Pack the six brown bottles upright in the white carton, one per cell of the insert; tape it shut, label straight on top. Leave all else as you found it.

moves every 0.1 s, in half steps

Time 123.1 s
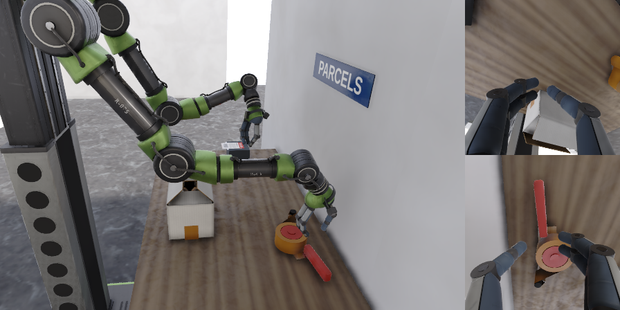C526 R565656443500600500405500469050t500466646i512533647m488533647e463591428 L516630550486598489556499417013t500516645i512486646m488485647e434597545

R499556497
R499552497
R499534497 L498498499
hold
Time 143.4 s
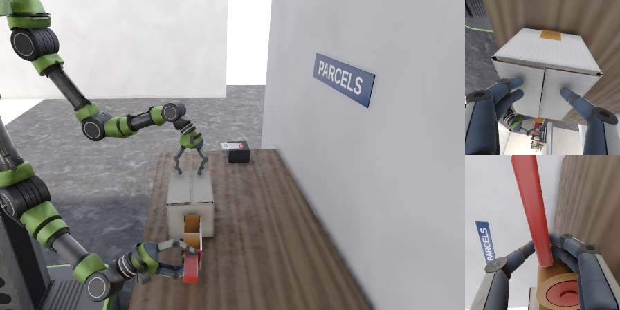C526 R474656410598506517497598483016t500485645i512517646m488518646e353628435 L460646511498590456599509515057t500537645i512463646m488463647e362617549

Lt500504501
Lt500505501
hold
Lt500506502i500499501
Lt500507502
R502498501
Lt500508501
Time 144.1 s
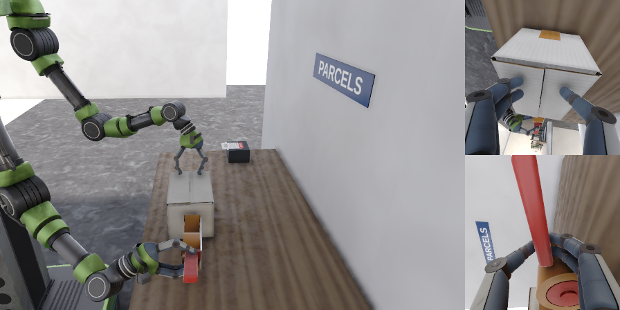C526 R474656410598506517497598483016t500485645i512517646m488518646e353628434 L460645511499590456599508515057t500536645i512462646m488463647e362617549

Lt500509501i500499501
hold
Lt500510501
Rt500524488i500480492
Lt500511501
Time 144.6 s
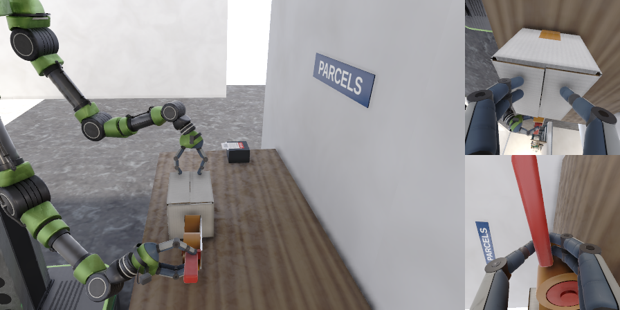C526 R474656410598506517497598483016t500485645i512517646m488519646e353628434 L460645511499590456599508515057t500537645i512463647m488463647e362617549

hold
R499498506 Lt500512501i500498501
R498498511503498499500
R498500515505498499500 Lt500513501
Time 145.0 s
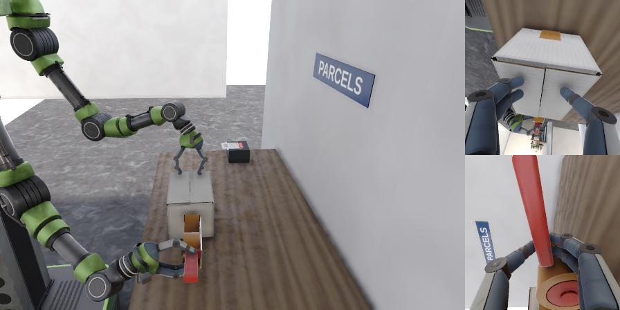C526 R474656410598506517497598483016t500485645i512517646m488519646e353628434 L460645511499590456599508514057t500537646i512463647m488463647e362617549

R497500517 Li500497501
R497502517505498499500
R495502516504498498500 Lt500514501
R496502514505498496500 Lt500514500i500496500
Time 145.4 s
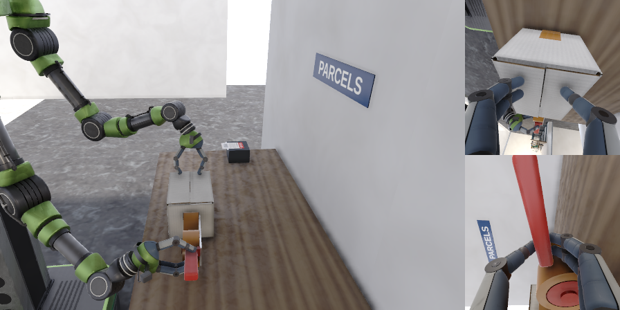C526 R473657412598505518498599484016t500485645i512517646m488519646e353628435 L460645511499590456599508514057t500537646i512463647m488463647e362617549

R496502514
R498500515507500497500 Lt500514500
R498500520
R499498502502500501500 L499500502500500500500i500496501
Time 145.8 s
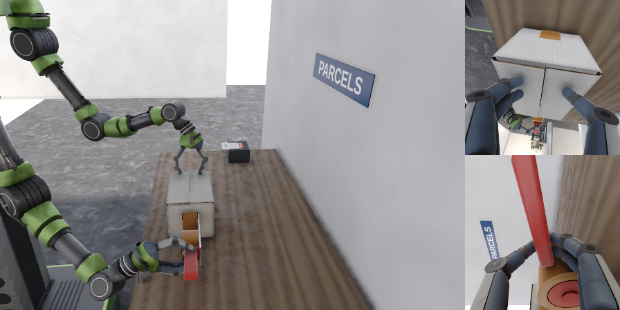C526 R473657413598502518500599486016t500485645i512517646m488519646e353628435 L460645511499590457599508515060t500540645i512462646m488463647e362617549

R500498500502498501500
R500496500
Lt500505500
L496504502t500502500
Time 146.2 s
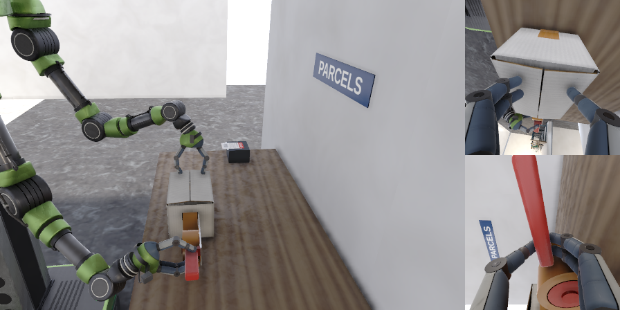C526 R474657413598503519500599486016t500485645i512517646m488519646e353628435 L460645511500590457599507514070t500548646i512460647m488463647e361617549

Lt500500501
Lt500501500i500501500m500502500
R500494504503500499500 L496510502t500488500i500509499m500509499
R495484509504498498500 L495516501500500504500t500479497i500516497m500515497
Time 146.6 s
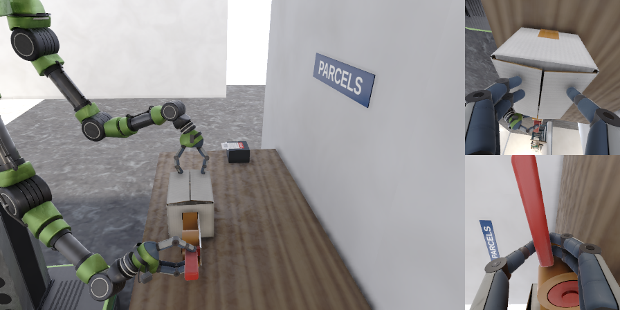C526 R473657413598503519500599486016t500485645i512517646m488519646e353628435 L460645511500590457599507515065t500546646i512460647m488467646e362617549

R493472512505498496500 L492522502499500506500t500475496i500519497m500515497
R491460511 L490526501500500507500t500477496i500517497m500509498
R494446510497498498500 L490524501500500507500t500489499i500506500m500499501
R496422507483498497500 L493520500t500501501i500499501m500493501
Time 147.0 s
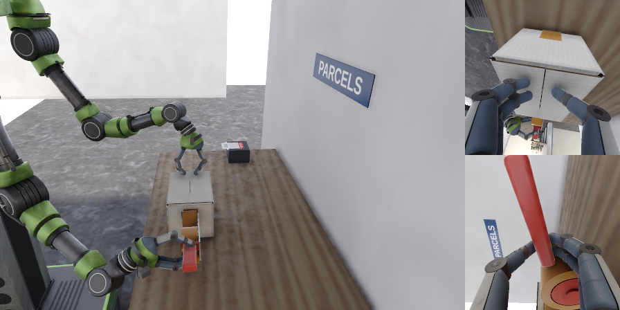C526 R473651413598501519502599485016t500485645i512517646m488520646e350629437 L460646511497590457598510514031t500522642i512473644m488477645e362617549

R497400505470500496500 Lt500508502i500496502m500491502
R498378508456500492500 Lt500511502i500494502m500491501
R495364516445500491500 Lt500512503i500492502m500493501
R494358534433500491500 Lt500513503
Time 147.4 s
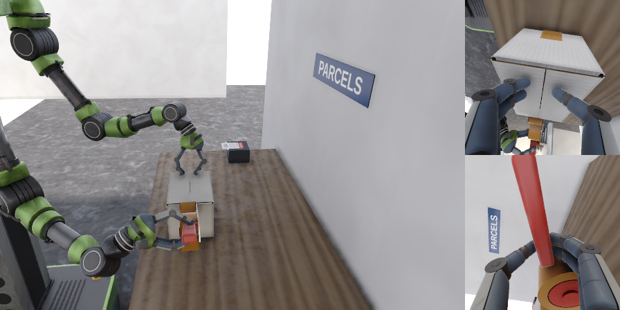C526 R472636415598502519505594466016t500485645i512517646m488519646e345630439 L460646511497590457598510514036t500523642i512473644m488468646e362617549

R492360553427500489500 Lt500513503i500491502m500496500
R488366574423500489500 Lt500514503
R486374587421500488500 L493518503i500490502
R485388600421500488500 Lt500514503
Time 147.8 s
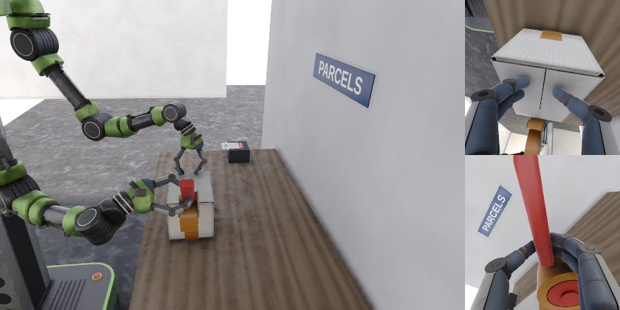C526 R471613426598505518510568428016t500485645i512517646m488519646e341631442 L460646511497590457598510514039t500524642i512471644m488464646e362617549

R483400611421500488500 Lt500514503m500499500
R482416620421500488500 Li500492502
R480432623426500488500 Lt500514503
R484448614432500490500
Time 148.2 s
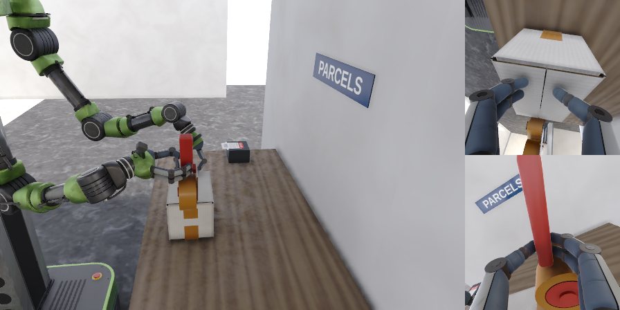C526 R468601444599505515513532406016t500485645i512517646m488519646e339632445 L460646511497590457599510514041t500524642i512470644m488463646e362617549

R485464600444500492500
R489478582456500492500
R491486567466500494500
R493492554473500495500
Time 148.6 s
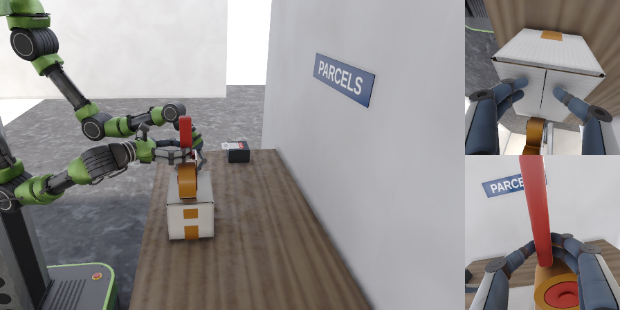C526 R466598456599505514513510401016t500485645i512517646m488518646e337632447 L459646511497590457599510514041t500525642i512470644m488463646e362617549

R494496545479498497500
R495496532485498498500
hold
hold
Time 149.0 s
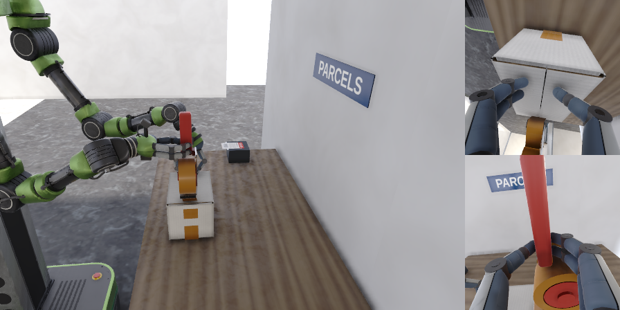C526 R465597461599505514514501401016t500485645i512517646m488518646e336632448 L459646511497590457599510514041t500525642i512470644m488463646e362617549

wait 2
R500506500497502498500
R502514501493504496500
R502522501
R501522503
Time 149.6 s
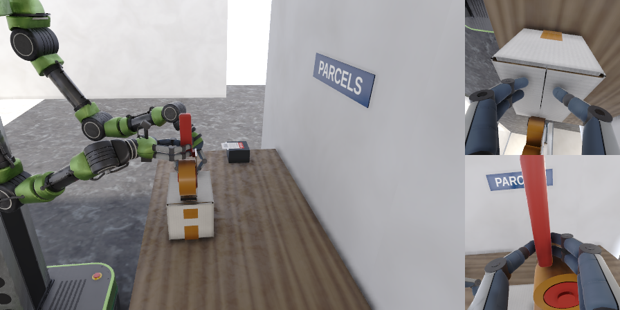C526 R465598461599504513513499401016t500485645i512517646m488518646e335633448 L459646511497590457598510514041t500525642i512470644m488463646e362617549

R499516502
hold
Rt500523489i500478490m500476489
hold
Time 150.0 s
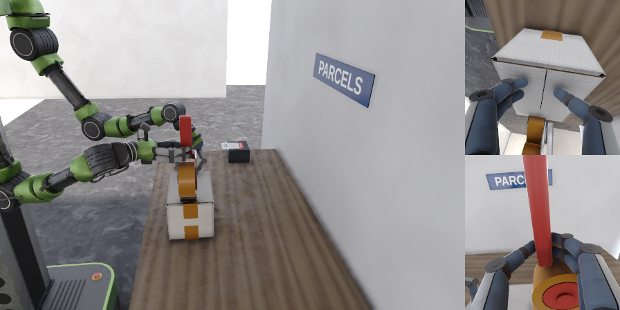C526 R465600461599503512512498401016t500485645i512518646m488518646e334633448 L459646511497590457599510514042t500525642i512470645m488463646e362617549

hold
R499508513498500499500
R498508527
R496508546499500497500
R494508561498500499500
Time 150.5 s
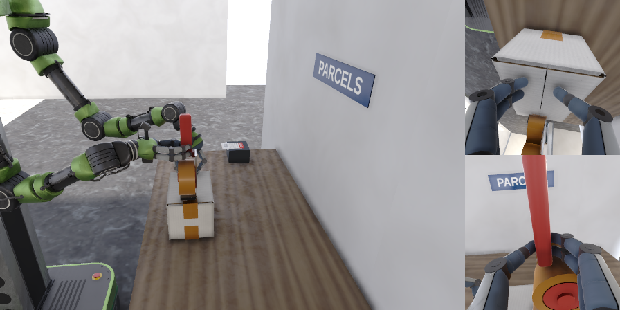C526 R465600464599501512512497401016t500485645i512518646m488518646e333633449 L459646511497590457599510514042t500525642i512470645m488463646e362617549

R492508572
R490506575 L497516505
R490506580 L495500516
R490506580 L494482534
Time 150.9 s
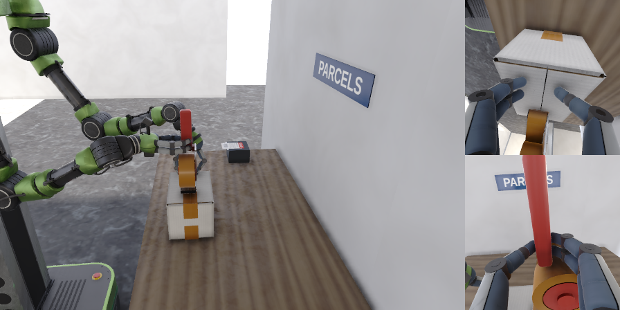C526 R463600476599501512512497401016t500485645i512518646m488518646e331633450 L459646512497590457599510514047t500529643i512465646m488463646e362617549

R490506580 L494462564500496504500
R489506582 L496444593499492506500t500510502i500498501m500499501
R485504580497500501500 L497444619498484508500t500504501
R486504559 L496462597498486508500t500501500
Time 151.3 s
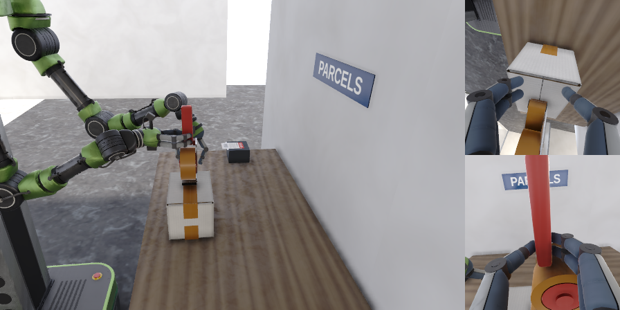C526 R462600488599501511512497401016t500485645i512518646m488517646e330633450 L459639526496590456597513519061t500540646i512462647m488462647e363617553

hold
hold
hold
hold
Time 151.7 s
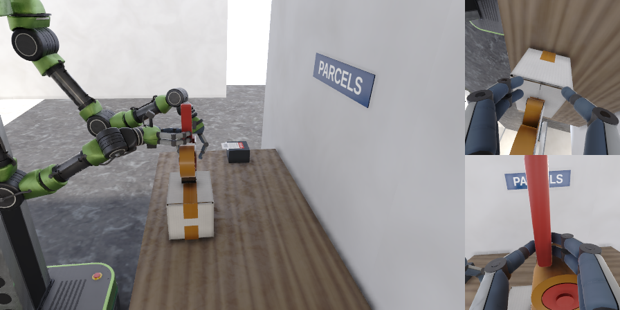C526 R461600491599501511511496401016t500485645i512518646m488517646e330633450 L458638531496589455597515521060t500539645i512462647m488462647e363617556

R498498499500500500500 L498498499
hold
hold
hold
hold
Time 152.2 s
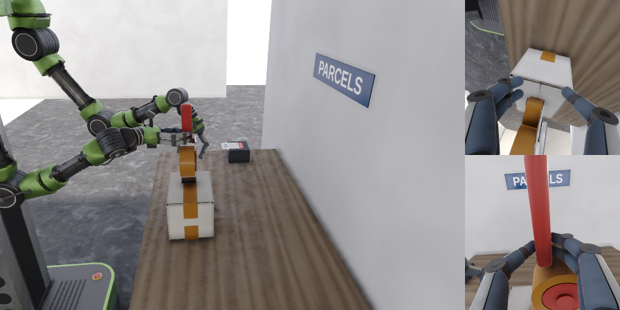C526 R462600490599501511511497401016t500485645i512518646m488517646e330633450 L458638531496589456596515521060t500539645i512462647m488462647e363617556

R497504512497500501500 L499494521500496500500
R498510527495500501500 L500490547500492500500
R496510546 L502486587500486504500
R493510563 L501484619499480509500
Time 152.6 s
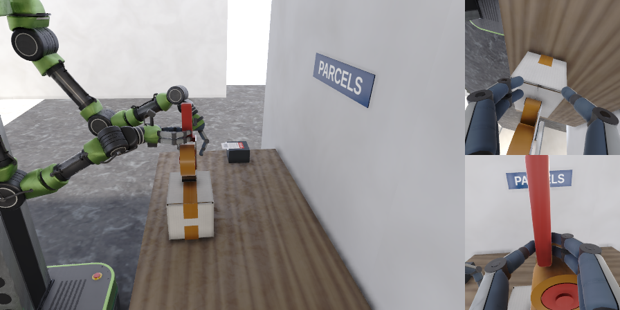C526 R461600494599501511511496401016t500485645i512518646m488517646e331633450 L459636538497589455595516526060t500539645i512462647m488462647e363616558

R491510574m500478490 L501484643497476512500
R488510579 L502486653497472512500
R488510579 L501486654497472512500
R487510581495498501500 L501486654499472513500
